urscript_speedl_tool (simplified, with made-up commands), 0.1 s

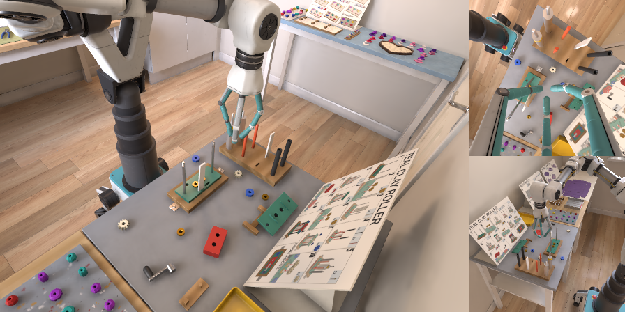R 49 454 553, -3 100 1, 78 3 -63, 20, tips 0 -17 199, 14 8 199, -14 8 200. Base. Camera 637, 7 69 72, 100 -10 0

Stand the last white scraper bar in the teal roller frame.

speedl(in_tool([0.229, 0.046, 0.034, 0.00, 0.00, 0.00]), a=5)
rq_move(226)
set_thumb([0.000, 0.000, 0.000])
set_index([0.000, 0.000, 0.000])
set_middle([0.000, 0.000, 0.000])
set_base([0.000, 0.000, 0.00])
